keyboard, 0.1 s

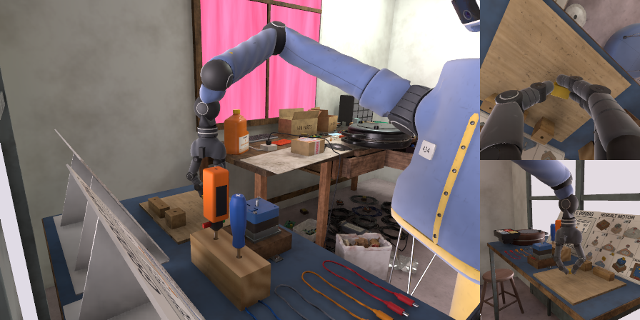R -98 343 891, -1 100 0, 94 1 -33, 16, tips 0 -23 176, 15 3 175, -15 29 178. Base. Camera 401, 0 26 97, 100 0 0

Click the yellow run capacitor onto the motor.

> x15
